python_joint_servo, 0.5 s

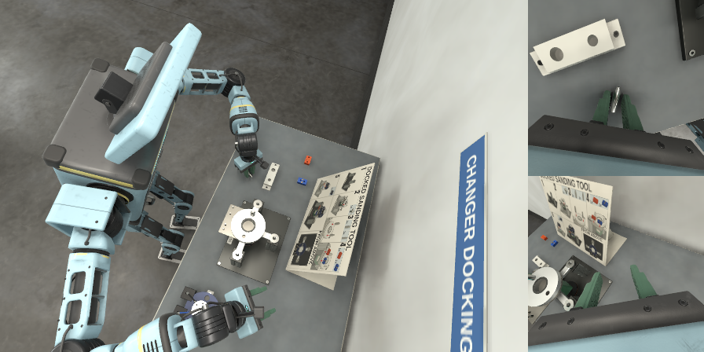R joints 105 83 -74 109 -84 54 -4, 529 -393 261, 62 37 -69, 50 -86 -1, 50. L joints 80 38 -77 116 -117 88 29, 416 124 17, 8 -10 -99, -71 -70 1, 21. Torso joints 459. Base. Camera 461 -457 1154, 2 45 -89, 99 12 8
right.servo_j([1.828, 1.447, -1.298, 1.909, -1.459, 0.936, -0.076])
right.gripper.move(0.050)
left.servo_j([1.390, 0.663, -1.343, 2.028, -2.042, 1.530, 0.510])
left.gripper.move(0.021)
torso.move(0.459)
base.move(0.000, 0.000, 0.000)

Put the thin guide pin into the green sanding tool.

right.servo_j([1.831, 1.448, -1.295, 1.910, -1.457, 0.938, -0.076])
left.servo_j([1.536, 0.452, -1.462, 1.730, -1.800, 1.776, 0.481])
torso.move(0.458)
